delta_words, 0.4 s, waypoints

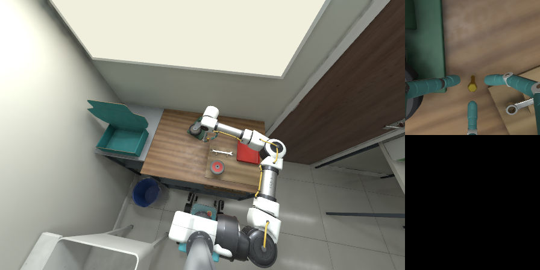R 41 910 478, -2 100 0, 43 1 -90, 42, tips 0 -28 200, 23 14 199, -23 13 199. Camera 969, 0 87 49, 100 0 0

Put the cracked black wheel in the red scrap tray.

R up 22 open 52t500473500i524514500m475514500
